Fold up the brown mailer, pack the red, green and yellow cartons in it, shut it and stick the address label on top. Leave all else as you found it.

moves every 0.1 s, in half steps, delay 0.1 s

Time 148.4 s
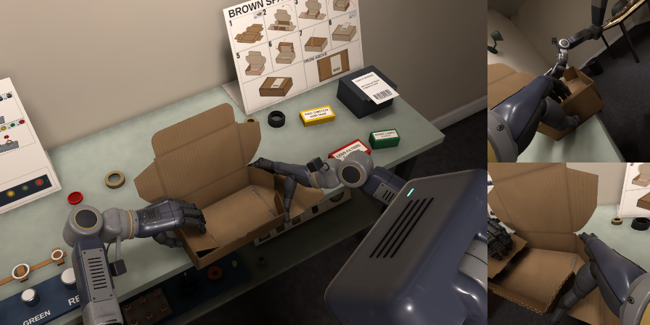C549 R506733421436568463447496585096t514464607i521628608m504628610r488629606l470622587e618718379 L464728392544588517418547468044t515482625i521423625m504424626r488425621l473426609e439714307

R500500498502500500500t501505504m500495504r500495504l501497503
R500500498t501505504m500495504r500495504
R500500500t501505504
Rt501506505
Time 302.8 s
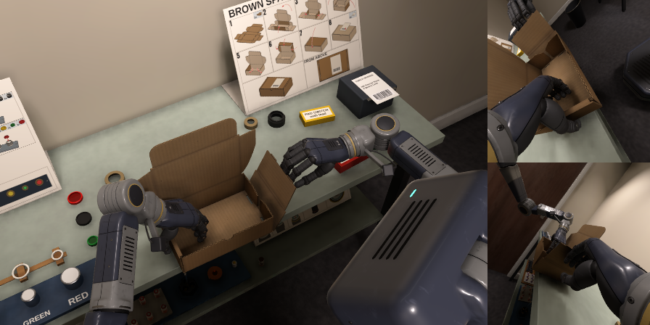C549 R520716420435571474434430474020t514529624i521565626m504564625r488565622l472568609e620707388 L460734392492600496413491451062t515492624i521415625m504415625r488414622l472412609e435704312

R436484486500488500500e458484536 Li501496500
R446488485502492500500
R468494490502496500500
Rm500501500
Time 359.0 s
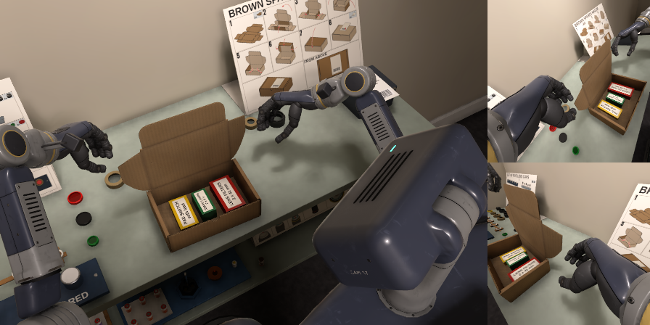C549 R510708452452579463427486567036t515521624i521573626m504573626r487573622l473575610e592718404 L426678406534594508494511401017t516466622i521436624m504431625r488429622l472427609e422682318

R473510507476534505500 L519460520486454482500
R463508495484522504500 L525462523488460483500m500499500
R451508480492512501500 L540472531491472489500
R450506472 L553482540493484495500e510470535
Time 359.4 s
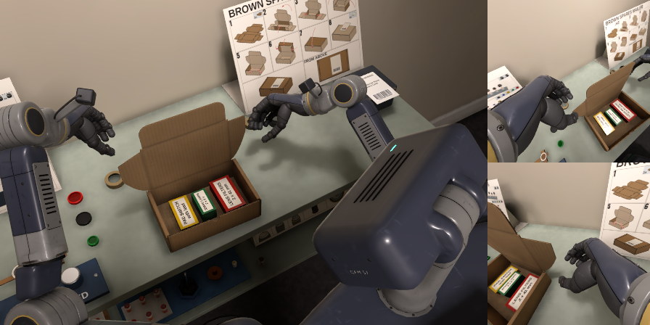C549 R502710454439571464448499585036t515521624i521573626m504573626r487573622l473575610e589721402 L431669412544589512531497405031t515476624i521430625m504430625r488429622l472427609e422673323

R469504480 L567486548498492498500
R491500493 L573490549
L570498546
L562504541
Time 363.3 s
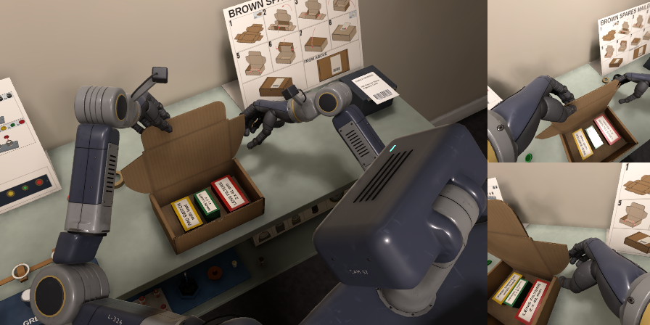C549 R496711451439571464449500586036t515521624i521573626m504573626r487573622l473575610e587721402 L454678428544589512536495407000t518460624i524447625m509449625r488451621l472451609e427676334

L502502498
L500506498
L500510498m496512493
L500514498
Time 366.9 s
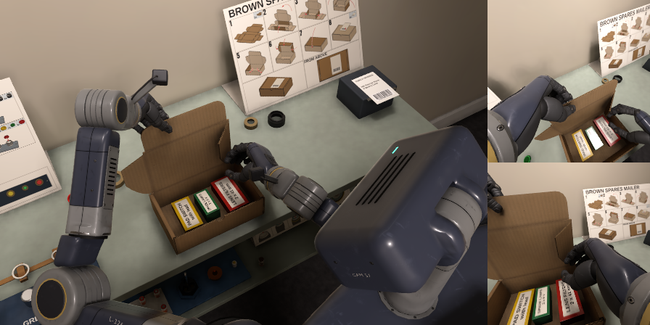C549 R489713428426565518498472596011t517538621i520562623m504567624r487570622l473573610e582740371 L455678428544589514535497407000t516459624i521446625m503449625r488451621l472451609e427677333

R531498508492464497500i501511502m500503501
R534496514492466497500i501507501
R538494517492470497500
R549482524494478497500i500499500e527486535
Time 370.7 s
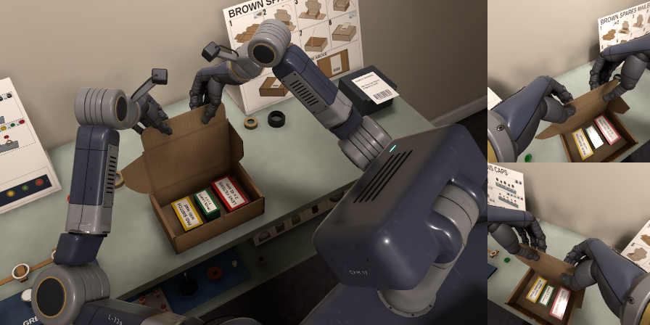C549 R473678437467588466445512583019t515530624i521564626m504564625r487563622l473568610e559684418 L454678428544589512536495407002t516462624i521444625m507446626r488449621l472449609e427677334

Rt500504500i500494500m500495500r500494500l500494500 L465448478t500516500i500486500m501481501r500481500l500483500
Rt500504500i500494500m500495500r500494500l500494500 L448466470i500487500m498486500r500484501l500485500
R500504500t500504500i500494500m500495500r500494500l500494500 L427490461m498492499r499487501l500490500e481494464
R500506500t500505500i500494500m500495500l500494500 L409508453i500496501m497497499l500493500
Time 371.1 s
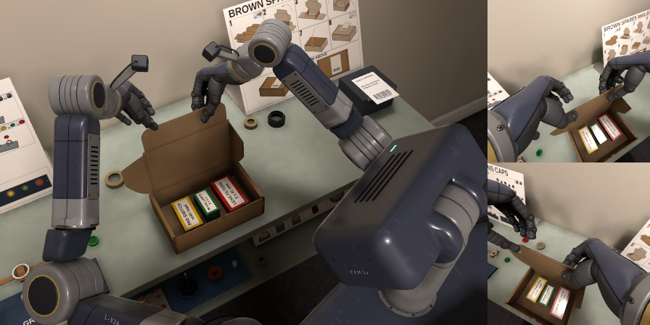C549 R473678437467588466445512583006t515535624i521556626m504556625r487554622l473560610e559684418 L444668423544589512536495407033t515477624i521430625m507429626r488431622l472431609e425671329

R502508498t500505500m500495500l500494499 L403514448l500495500
R502510498t500501500m500499500r500497499l500494499 L409516449
R502510500t502515494i499491496m500497498r500496499l500495500 L424528455502500498500
R502510500t503528487i498485493m500494496 L441544465503498494500e492532467
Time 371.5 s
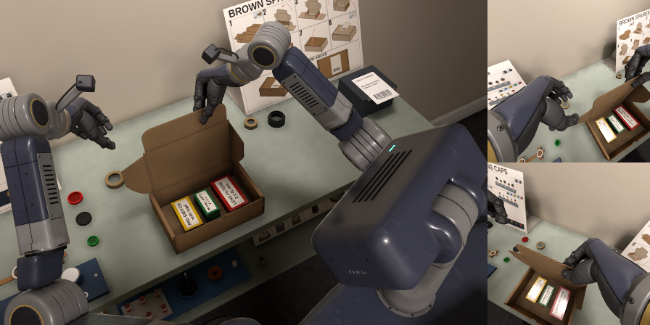C549 R473680437467588466445512583001t515536625i521552626m504552626r487550622l472552609e560686418 L423672412545589513536495407037t515479624i521427626m505427625r487427622l472425609e421675320

Rt505537480i498481490m501492495r501495498l500498500 L467568476506496487500e499560464
R504506500t504535481r502494497 L492588485510496483500e510586465
Ri500479490m501492496r502493497l500499500 L507598491514496480500e520598465
Rr502494497 L511600493514496480500e528596468
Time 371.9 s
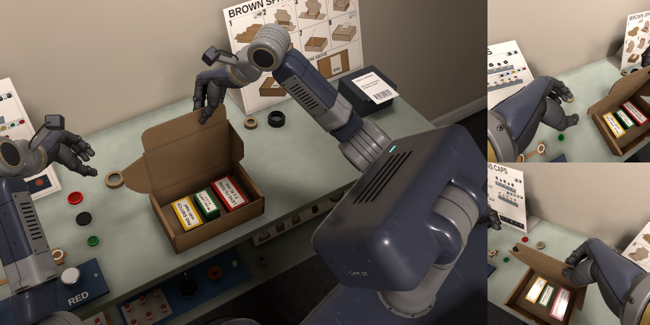C549 R473680437467588466445511583000t516539624i521551625m505551624r487550622l472549609e560686418 L417688407554582519537497407037t515479624i521427626m504427625r487427622l472425609e423693312

L511598493512496480500e535588471
Rr501494497 L514590496510496483500e537576477
L529562506507496489500
L545530519503498496500
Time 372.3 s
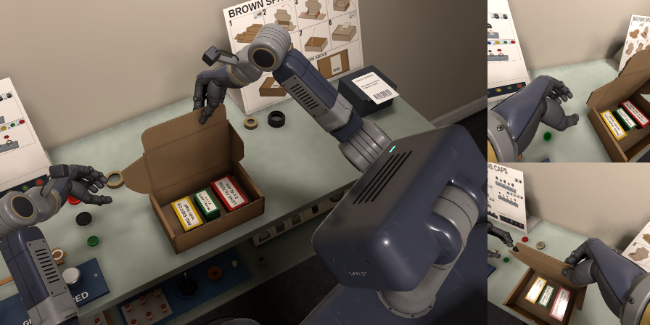C549 R473680437467588466445511583000t516539624i520551626m505551624r488550622l472549610e560686418 L421708407564572528540500408037t515479624i521427626m504427625r487427622l472425609e430709307

L556512525
L553504524
L532502514
L511500505
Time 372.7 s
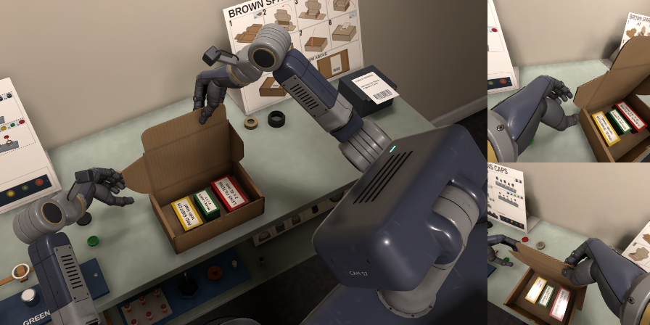C549 R473680437467588466445511583000t516539624i520551626m505551624r487550622l472549610e560686418 L431711412565571529540500409037t515479624i521427626m504427625r487427622l472425609e433713308

hold
hold
R504508498 L516500480502496502500
R504510498 L529500460506492503500
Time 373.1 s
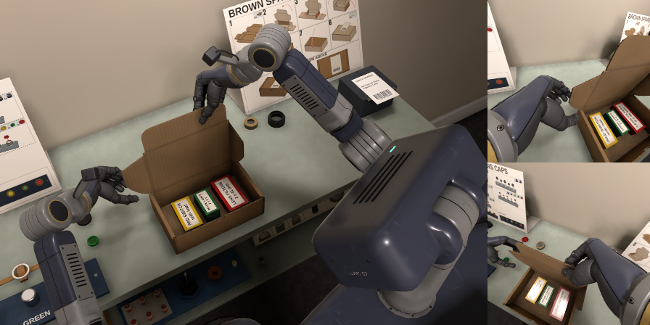C549 R473680437467588466445511583000t516539624i520551626m505551624r487550622l472549610e560686418 L432711412564571529541501409037t515479624i521427626m504427625r487427622l472425609e433713309

R504510498 L537500455511488505500e534546449
L542504463515484506500e544550452
Rt502534482l501498499 L549504476515484506500i500503499
L555504487515484506500
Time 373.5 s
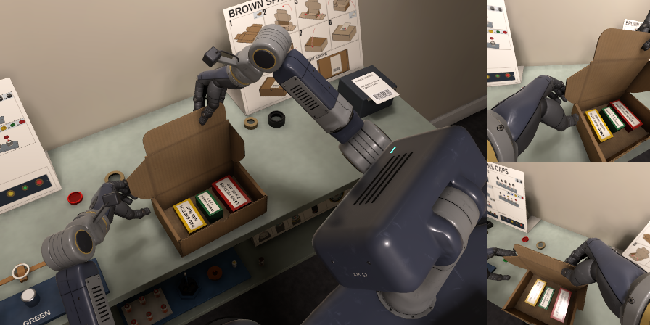C549 R473680437467588466445511583000t516539624i520551625m505551624r487550622l472550610e560687418 L439712403557570543551511414038t515479624i521424626m504427625r487427622l472425609e441722298

L554504499513478506500i500504499
L549502508511472507500i500505499
R502508500 L544502515511468505500
Ri499481491m500493497l503495498 L541502519509468505500i500504500
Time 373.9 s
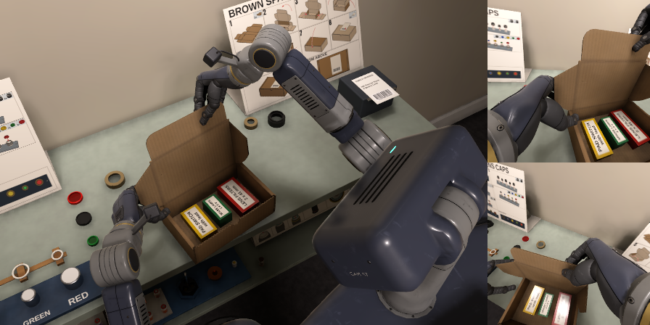C549 R473681437467588466444511582000t515539624i520550625m505551624r487551622l472552610e560687418 L449713405542567562568522430037t515479624i521427625m504427625r487427622l472425609e459735295

L537502522507466507500
L535504526507466507500
L532506530507466507500
L529510535505468507500i500506499
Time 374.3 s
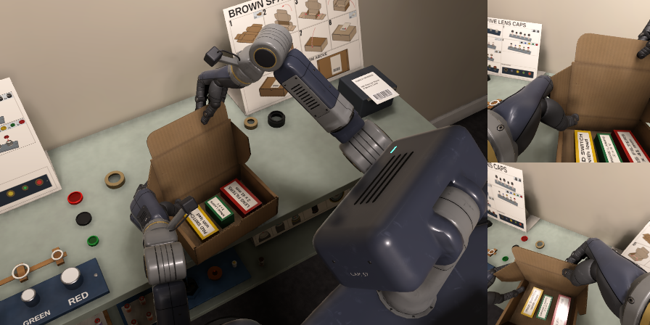C549 R473681438467588466445511582000t515539624i520551626m505551625r487551622l472551610e560687418 L454712410520563575583529453038t515479624i521425626m504427625r487427622l472425609e471740299

L525508537503470508500
L521504536501474506500i501507499
L517500524500484504500i501506500
hold
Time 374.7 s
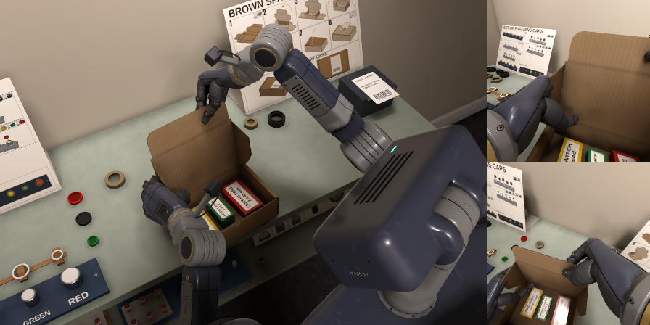C549 R474681438467588466445511583000t514539624i520551626m505551625r487551622l471551610e560687418 L455713415503562578590532471037t515479624i520427625m504427625r487427622l472425609e471739305

hold
Li502506500
Ri499480490l505495498 L513502506
L508502503
L504502500
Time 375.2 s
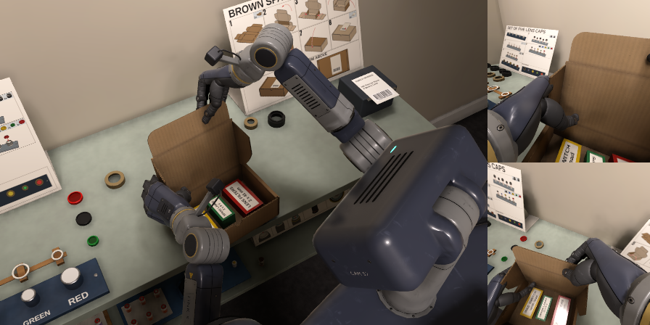C549 R474681438467588466445511583000t514539624i521551626m505551625r487551622l472551610e561687418 L455713415502561579591532472037t515479624i521427626m504427625r487427622l472425609e471739305

L500502498i502505499
Ri498482491 L498500496
hold
L502500500i500501500
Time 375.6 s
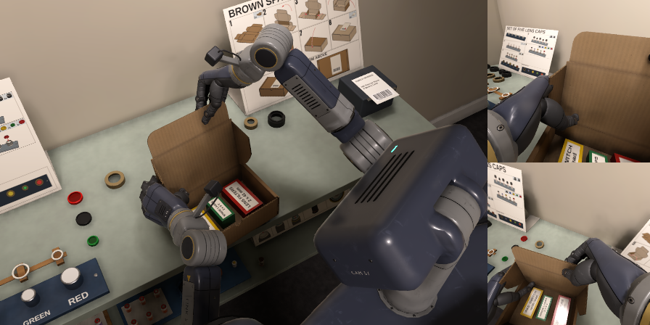C549 R474681438467588466445511583000t515539624i521551626m505551625r487551622l472551610e560687418 L454713414503562579590532471035t515479624i522431625m504427625r487427622l472425609e471740304

hold
Li500499500
L502500504i500499500
R497502494502502500500 L497500508498504502500
R497500494502502502500 L492500515498506502500i499499500e477490507
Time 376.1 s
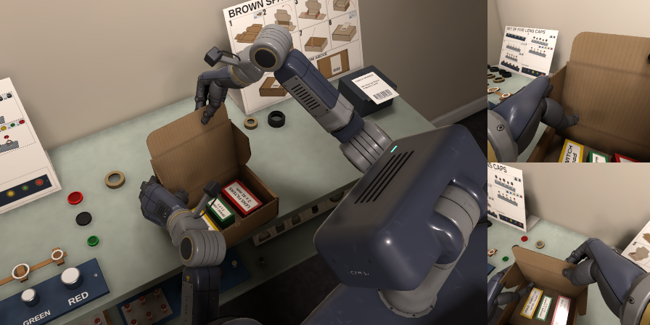C549 R473681438467588466445511582000t515539624i520551626m505551625r487550622l472551610e560687418 L454713414503562578590532471036t515479624i522429625m504427625r487427622l472425609e471740304

R499498494502500502500i499480491 L488502520500508502500e471488508
R500496496504500501500 L487500522500508500500e473490509
R500494496t503532483i499478489m500492495l502498499 L485500522498508500500
R500494496502500502500 L485500522498508500500i500499501
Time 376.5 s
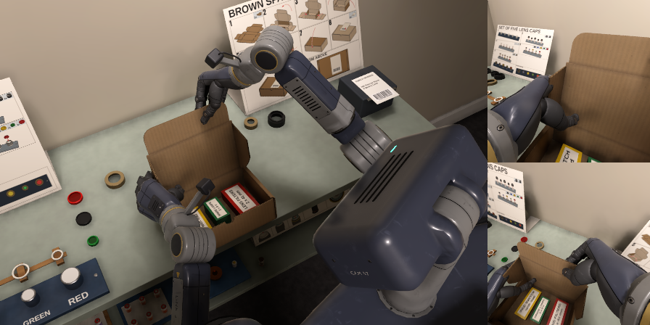C549 R473681438466589468445508583000t515541623i520553626m505551625r487549622l474548609e561687418 L450713419508562578588532466037t515479624i521428625m504427625r487427622l472425609e465737306

R500496496502500502500l500499499 L484500518500506500500
R502496498 L486498516500506500500
Rl499500500 L491498511
L495500507500502500500i500500499
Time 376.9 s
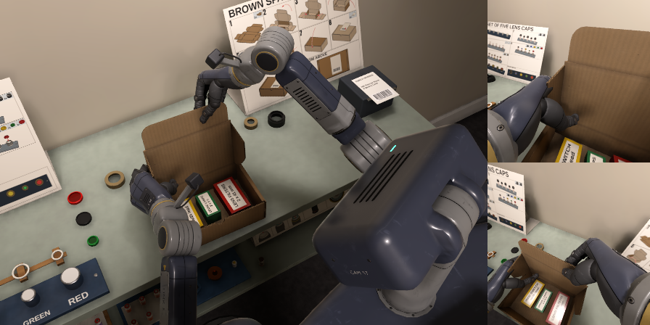C549 R473680438465589469445507583000t515540624i520552626m505551625r487549621l474547608e561687418 L448713422512562578587532461037t515479624i521427626m504427625r487427622l472425609e462736307

L499500504
hold
L500498500t499500500
hold
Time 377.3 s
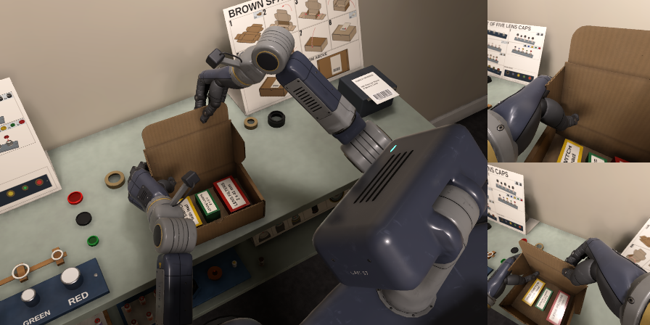C549 R473680438465589469445507583000t515540624i520552626m505551625r487549621l473548609e561687418 L447713424513561578586532461037t515479624i521427625m504427625r487427622l472425609e461735308

L498498496t499499500
R501502496 L486498488
R501506496e506502501 L473500479498502500500
R502508498 L472498471496512499500
R500512498 L476496469494522497500
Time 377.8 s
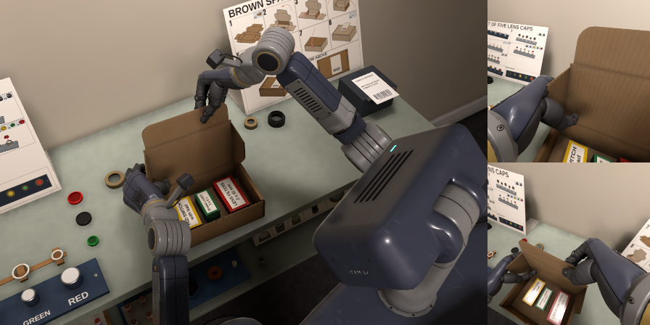C549 R473680437465588470445506583000t516540624i520552626m505551624r488549621l473548609e562687418 L443713421515562577585531458036t515479624i521427625m504427625r487427622l472425609e460735304

R500516500500500498500 L482496468489534495500e446474469
R500518498 L488496469487538494500e435464468
L493496479491526495500
hold
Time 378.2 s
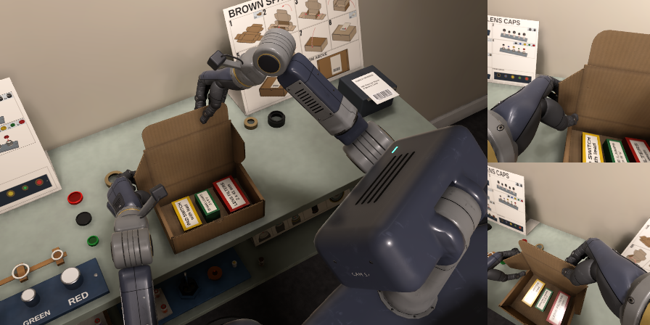C549 R473680437464588470445506583000t516540624i520552626m505551624r488549621l473548609e562688418 L440712414532566568575525439036t515478624i521427625m504427625r487427622l472425609e451730299

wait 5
L500500500
hold
hold
R500520498 L493498489494518497500
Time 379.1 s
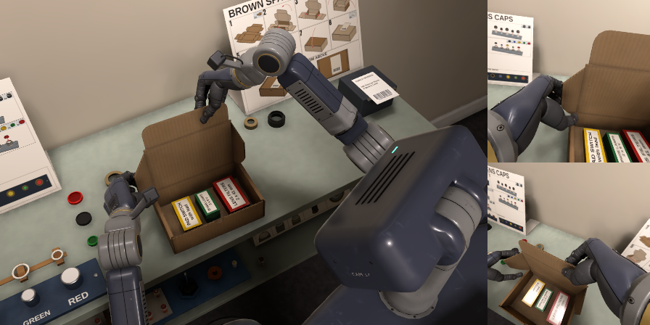C549 R473680438464588470445506583000t516540624i520552626m505551624r488549621l473548609e562688418 L440712413536567565573524436036t515478624i521427625m504427625r487427622l472425609e449729298

R500522498 L487498477487536494500
R500524498t501532483i498478489m499493497r501496498 L484496472485542492500
Rt504534481m500492496 L489494473487540492500
L501494474493528495500
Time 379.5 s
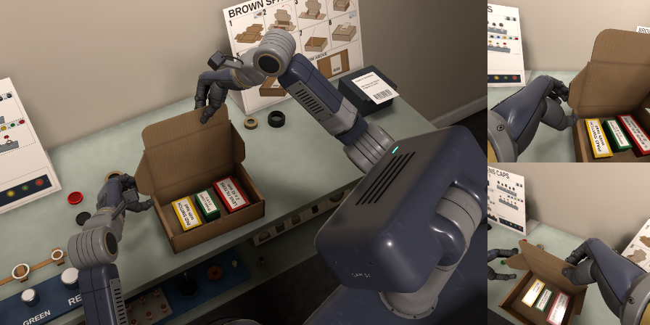C549 R473680438464588470445505583000t516540624i521552626m504551624r488548621l473548609e562688418 L438712408553570548555514418036t515478624i521427625m504427625r487427622l472425609e439720296

L517498476500514498500
L534502484506498503500
L548504494513484504500
L551504502513472504500i500502500
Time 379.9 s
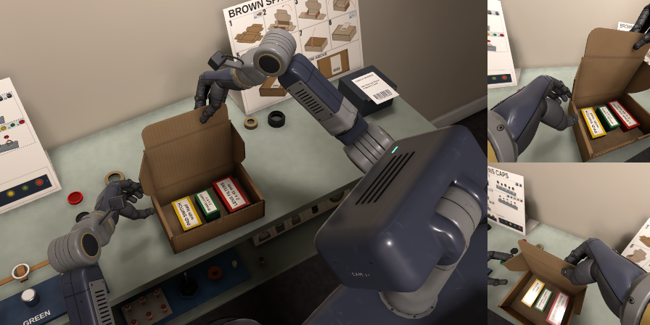C549 R473681438464588470445505583000t518540624i522552626m506551624r488548621l473548609e562688418 L443712404556569546550516415037t515478624i521426625m504427625r487427622l472425609e444725293

L548504512511464505500
L545504521511458507500i501504500
L541504525511458507500
L534502530511458507500i501503500
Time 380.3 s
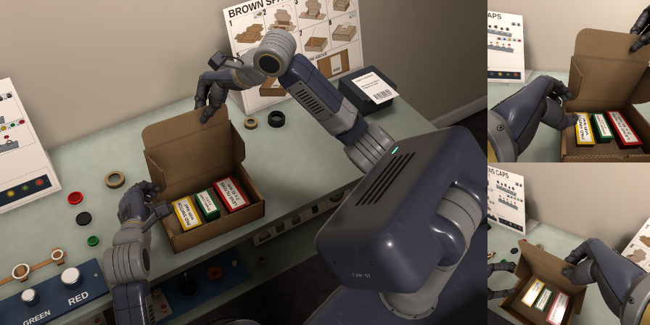C549 R473681438464588470445505583000t518540624i522552626m506551624r488548621l473548609e562688418 L451713406539567563569524431037t515478624i520427625m504427625r487427622l472425609e456733294

L528504533509458507500e547520534
L520504534507460505500
L514504532507466505500i500499500
L509502521504480503500i500498501
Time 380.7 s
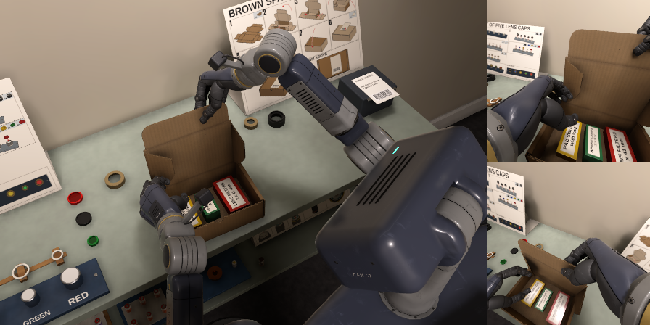C549 R473681438464588470445505583000t518540624i522552626m506551624r488548621l473548609e562688418 L456713413514564576585531458035t515478624i521431625m504427625r487427622l472425609e467738301

Li500497501
hold
Li501496500
L498500502t500504500i501492500m500497500r500497500l500496500
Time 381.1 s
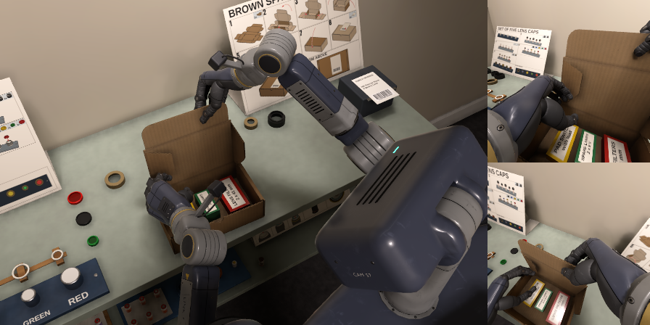C549 R473681438464588470445505583000t518540624i522552626m506551624r488548621l473548609e562688418 L457713416507562578588533466035t515478624i521430625m504427625r487427622l472425609e467738304

L499500504t500506500i501488500m500495500r500494500l500494500
L498500502500504500500i500488500r500495500
L493500489498516498500i500488500
L485498476493528495500i500489500
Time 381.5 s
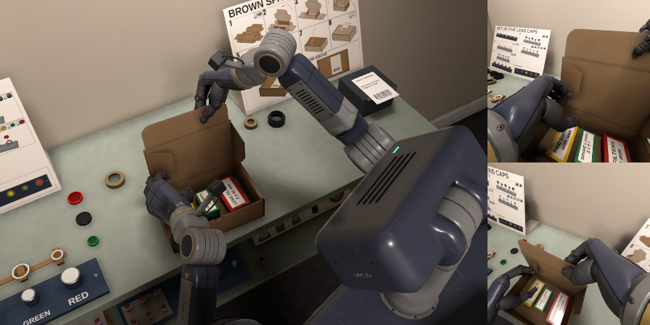C549 R473681438464588470445505583000t518540624i522552626m506551624r488548621l473548609e562688418 L457713417508562578587533465044t514483624i521425625m504423625r487422622l472420609e467738304

L482496468493534495500
R498520496502500498500 L482496468495536495500e465486464
R501516492513502504500 L478496472493536495500i500498501
R504510487526506511500 L473496477491534495500i500500501
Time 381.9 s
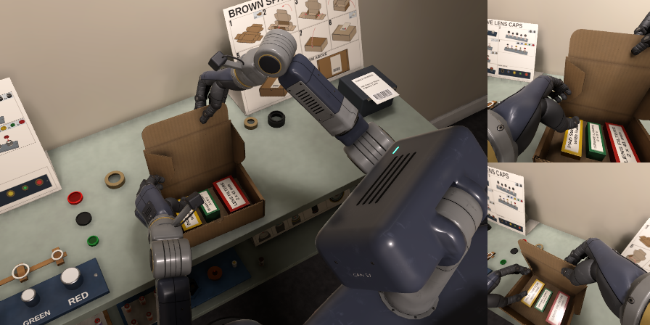C549 R473681438463588471445504583000t518540624i522552626m506551624r488548621l473548609e562689418 L454713410528565571578528444050t514484624i521417625m504422625r487421622l472419609e463737297

R504508485534506514500 L471496479491534495500i500501501
R504508487534504516500 L467494478493532495500i500502500
R503510490534502516500 L452486472496522497500i500503500
R503512492536500516500e534548484 L440476469496512500500i500504500
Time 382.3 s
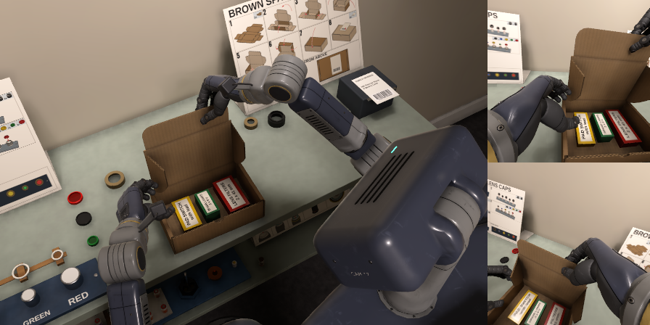C549 R474680437451587496449475583000t518541623i523553626m506551625r488548621l473548609e569699416 L447712404548567556560521423050t514485624i521418626m504422625r487421622l472419609e448728291

R503516492536500518500e535552477 L445466483489508507500i500503500
R501520494534500518500e533558472 L458456503480510517500
R500526496534500516500t502532483i496475488m499491495e532560466 L475446525471514526500
R500530496536500516500e531564458 L487440540464516531500
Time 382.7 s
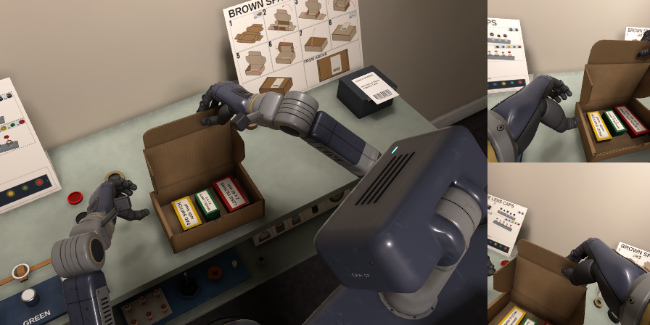C549 R474681436441579516454450574000t518542623i523554626m506551625r488548621l473548609e575707412 L437705401547575547554518418048t514485624i521421626m504422625r487421622l472419609e437718293

R500536496536500516500t502532482i497476488m500492495e532568448 L492438545460518535500
R500540498534502516500e529570440 L492438547462518535500
R498542498532502516500 L492438545462518535500
R498544500532502516500 L496438545462518535500
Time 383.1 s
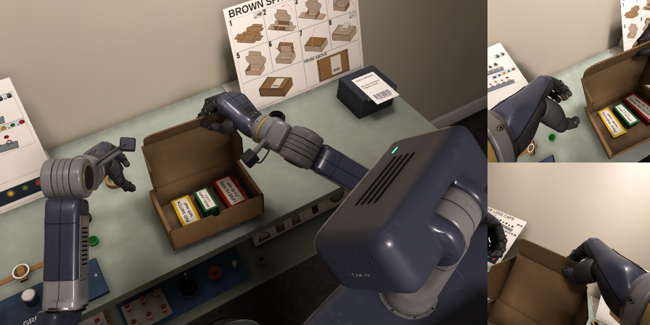C549 R475683436431562537463426556000t518544622i521556627m505553625r488550622l473549609e582720403 L433693410530594517539504408048t514485624i521421626m504422625r487421622l472419609e421688311

R498548500532502516500 L504444544466516531500
R498548502530502514500 L517454542473512526500e535408582
R496540502515500508500 L541470541484508516500e537440566
L564486540493504509500e535470556
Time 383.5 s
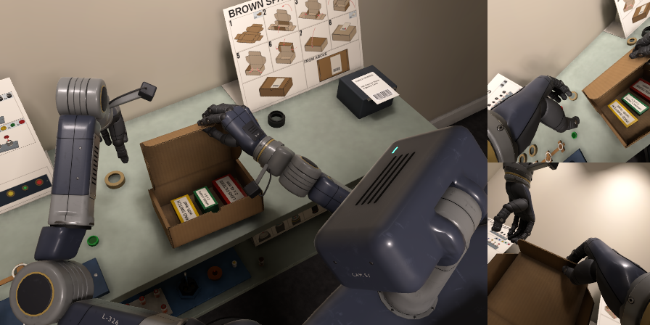C549 R475687436424539552474408531000t517544622i520556627m505555625r487553623l472551610e584734385 L435680419507599487528486405048t514485624i521421626m504422625r487421622l472419609e428661335

L578496541e532482546
R496520502494502499500i499475489r501492497l501497499 L582498540
L584496540
L577498537
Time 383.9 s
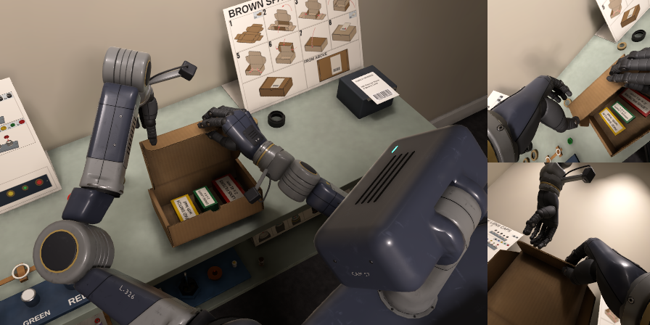C549 R474688436424538553475408530000t517543623i520555627m505555625r487553623l472551610e584734384 L452679428504599485527484405048t514485624i521421626m504422625r487421622l472419609e436658346

L547500522
L515500506
hold
hold
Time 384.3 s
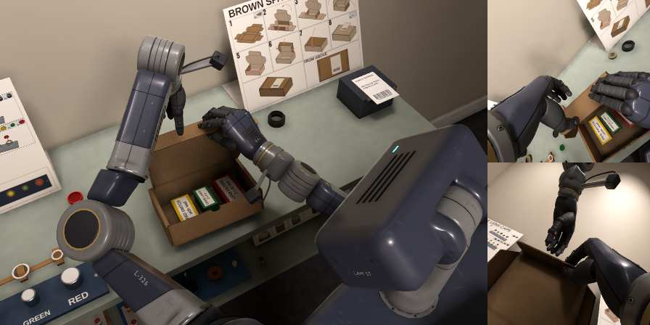C549 R474688436424538553475408530000t517543623i520555627m505555625r486553623l472551610e584734384 L460678432504599485527485405048t514485624i521421626m504422625r487421622l472419609e439657349

R500512496498500500500
R503508490502500504500
R504506487503500506500
R504508485505500505500
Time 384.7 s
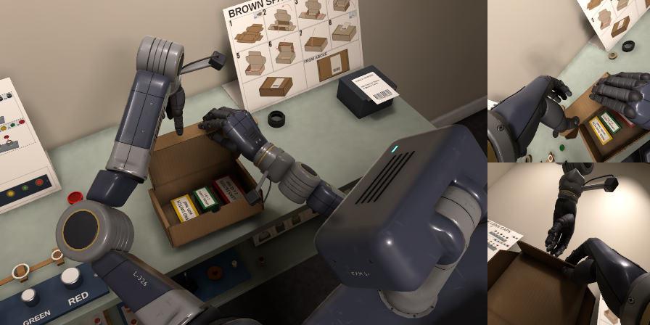C549 R475687434423535554476407527000t517543623i520555627m505554625r487553623l472551610e584736380 L460678433504599485527485405048t514485624i521421626m504422625r487421622l472419609e439657349

R504508487504502503500
R503508490502502502500
R500508496500500502500
hold
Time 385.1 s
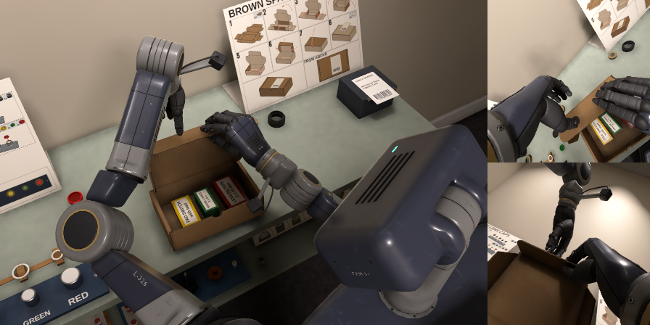C549 R476687432423530556479405522000t517543623i520555627m505554625r487552623l472550610e583738375 L460678432504599485527485405048t514485624i521421626m504422625r487421622l472419609e439657349

R498510500
hold
hold
R495510507 L500506500
R492508513 L498512502
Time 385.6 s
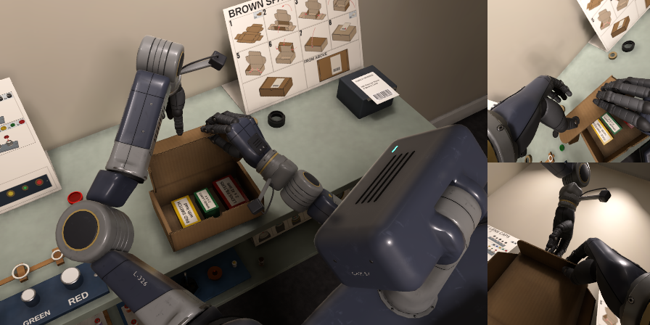C549 R476687432422529555479405522000t517543623i520555627m505554625r487552623l472550610e583738375 L460678432504599485527485405048t514485624i521421626m504422625r487421622l472419609e439657349

R492508515 L499514504
R493508511 L499512504
R495508507 L500506500
L500502498
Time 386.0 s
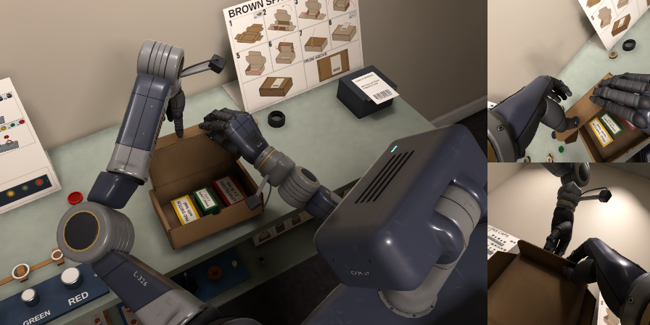C549 R475687434422530555479405522000t517543623i520555627m505554625r487551622l472550610e582737377 L460681434504599485527485405048t514485624i521421626m504422625r487421622l472419609e439659349

hold
hold
R503508492 L505498491
R506508483i499474488m499490496 L508498483
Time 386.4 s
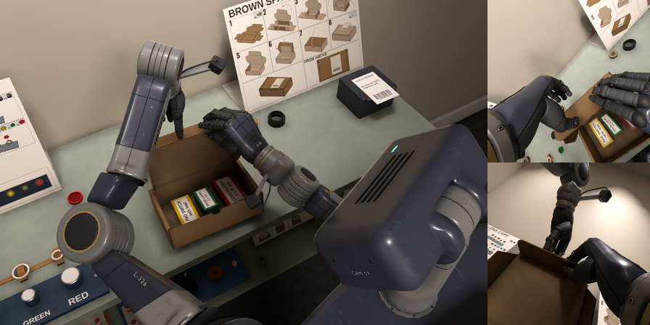C549 R475687434422530555479405522000t517543623i520555627m505554625r487551622l472550610e583738376 L460681433504599485527485405048t514485624i521421626m504422625r487421622l472419609e438659349

R507510479 L508498481
R507510479 L508500481e491498489
R506512483 L506504485
R505512489 L503504492
